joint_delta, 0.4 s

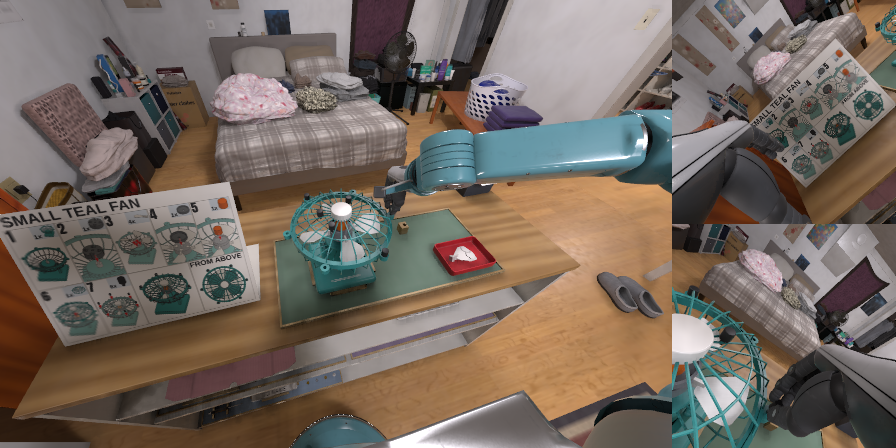R joints 116 56 -111 127 51 -76 90, 507 -244 204, 8 -2 -100, 97 -21 9, 4, tips 15 37 124, 24 56 125, 6 58 125. L joints -6 64 69 138 89 -111 24, 300 427 317, 0 0 -100, -100 0 0, 96, tips 15 12 123, 21 -106 124, 4 -106 125. Torso joints 273. Base. Head -14 46. Camera 159 -20 550, 68 -17 -72, -25 -97 0

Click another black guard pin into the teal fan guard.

R494500498500493502503496t502515495i498492497m500493497 L500501499500500501500500 B500500500
